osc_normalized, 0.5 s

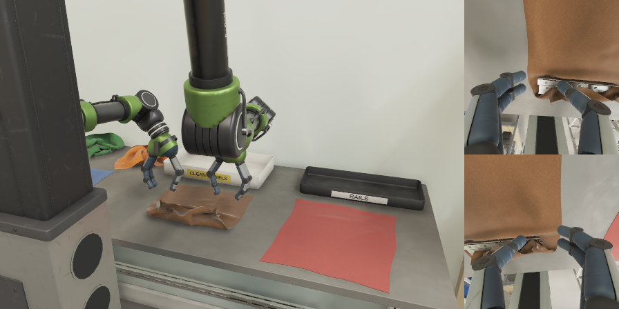R 439 -134 68, -17 0 -99, -4 -100 1, 50, tips 0 -34 145, 12 33 147, -12 33 147. L 429 67 64, -18 0 -98, -1 -100 0, 49, tips 0 34 146, 12 -33 147, -12 -33 147. Base. Camera -478 -460 566, 88 30 -37, 32 -95 0

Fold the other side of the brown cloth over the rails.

[0.120, -0.002, 0.067, 0.003, -0.208, 0.033, 0.20, 0.000, 0.000, 0.000, 0.000, 0.000, 0.000, 0.000, 0.000, 0.000, 0.156, 0.011, 0.062, 0.001, -0.203, 0.000, 0.21, 0.000, 0.000, 0.000, 0.000, 0.000, 0.000, 0.000, 0.000, 0.000, 0.000, 0.000, 0.000]
